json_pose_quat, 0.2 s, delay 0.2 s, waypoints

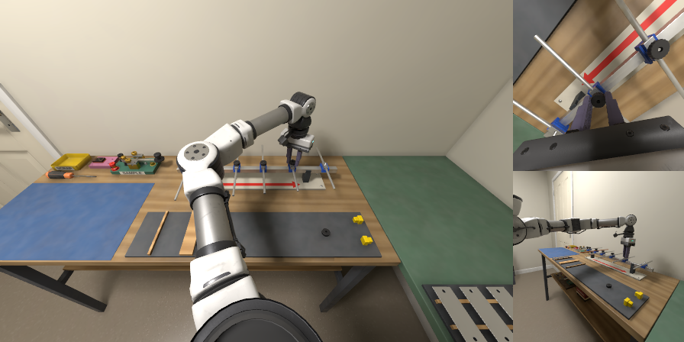R 818 -142 912, 0 0 -100, 50 86 -1, 24. Base. Head 0 42. Camera 254 0 1368, 74 0 -67, 0 -100 0
{"arm": {"position": [0.818, -0.142, 0.912], "rotation": [0.002, -0.262, -0.965, 0.003], "gripper": 0.024}, "base": [0.000, 0.000, 0.000], "head": [0.002, 0.731]}

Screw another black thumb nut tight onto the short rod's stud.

{"arm": {"position": [0.817, -0.141, 0.913], "rotation": [-0.001, -0.229, -0.973, 0.006], "gripper": 0.033}, "base": [-0.001, 0.000, 0.000], "head": [0.007, 0.731]}
